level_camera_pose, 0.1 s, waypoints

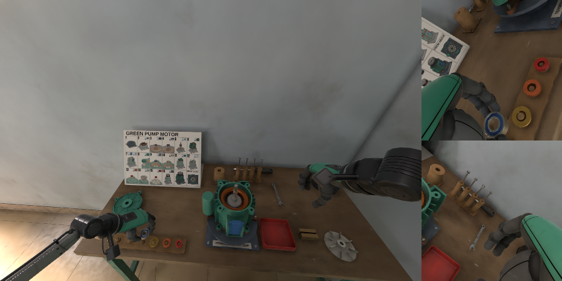R 280 372 273, 1 100 0, -2 0 100, 39, tips 15 20 124, 24 74 126, 6 73 125, -10 40 66, -21 39 59. L -250 618 282, 1 100 1, -67 1 -75, 28, tips 15 -25 124, 23 -68 125, 6 -68 125, -10 -42 56, -22 -41 51. Base. Camera 691, 0 57 82, 100 0 0
R570593318501600500498500600039t500500500i500500500m500500500r500500500l500500500 L437654320501600501433501425028t500500500i500500500m500500500r500500500l500500500 B500500500

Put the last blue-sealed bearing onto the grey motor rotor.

Rt500500499i501499500r500500499 L447644322501600501439501420013t501485497i500506499m500505498l501501501
